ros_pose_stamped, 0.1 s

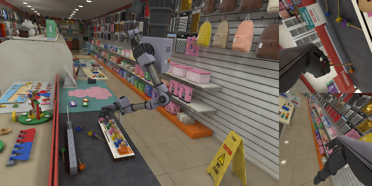R 540 -747 610, -6 -20 -98, 15 -97 19, 96, tips 15 -12 123, 26 105 124, 5 106 125, -16 106 122, -40 102 103. L 200 433 184, -21 91 -35, -97 -17 16, 3, tips 14 -34 124, 22 -59 126, 5 -44 66, -12 -41 59, -27 -39 54. Base. Camera -436 1419 745, 35 -89 -28, -92 -39 8
right_pose: {position: {x: 0.5404, y: -0.7467, z: 0.6096}, orientation: {x: 0.992, y: 0.072, z: -0.039, w: 0.097}}
right_gripper: {position: 0.0960}
right_thumb: {thumb_x: 0.0150, thumb_y: -0.0120, thumb_z: 0.1231}
right_index: {index_x: 0.0259, index_y: 0.1054, index_z: 0.1244}
right_middle: {middle_x: 0.0050, middle_y: 0.1063, middle_z: 0.1253}
right_ring: {ring_x: -0.0161, ring_y: 0.1062, ring_z: 0.1217}
right_little: {little_x: -0.0397, little_y: 0.1020, little_z: 0.1032}
left_pose: {position: {x: 0.2002, y: 0.4334, z: 0.1836}, orientation: {x: -0.599, y: 0.563, z: 0.475, w: 0.315}}
left_gripper: {position: 0.0026}
left_thumb: {thumb_x: 0.0145, thumb_y: -0.0341, thumb_z: 0.1242}
left_index: {index_x: 0.0215, index_y: -0.0594, index_z: 0.1259}
left_middle: {middle_x: 0.0050, middle_y: -0.0439, middle_z: 0.0663}
left_ring: {ring_x: -0.0115, ring_y: -0.0408, ring_z: 0.0589}
left_little: {little_x: -0.0274, little_y: -0.0386, little_z: 0.0535}
base: {forward: 0.0000, left: 0.0000, turn_left: 0.000}

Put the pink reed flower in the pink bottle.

right_pose: {position: {x: 0.5405, y: -0.7465, z: 0.6095}, orientation: {x: 0.992, y: 0.073, z: -0.040, w: 0.097}}
left_pose: {position: {x: 0.2193, y: 0.3999, z: 0.1987}, orientation: {x: -0.636, y: 0.540, z: 0.350, w: 0.425}}
left_gripper: {position: 0.0000}
left_thumb: {thumb_x: 0.0158, thumb_y: -0.0412, thumb_z: 0.1228}
left_index: {index_x: 0.0206, index_y: -0.0528, index_z: 0.1239}
left_ring: {ring_x: -0.0114, ring_y: -0.0408, ring_z: 0.0589}
left_little: {little_x: -0.0271, little_y: -0.0386, little_z: 0.0540}
base: {forward: 0.0001, left: 0.0000, turn_left: 0.000}
